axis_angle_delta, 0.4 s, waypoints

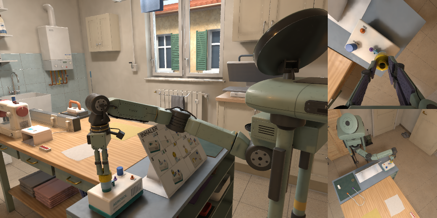R 586 499 982, 0 0 -100, -77 64 0, 30. Base. Camera -123 808 1382, 73 -64 -24, -66 -75 -3

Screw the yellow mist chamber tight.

position: 0.0 0.0 0.0; rotation: 0.01 -0.04 -1.00 0.4; gripper: 0.0
base: 0.0 0.0 0.0
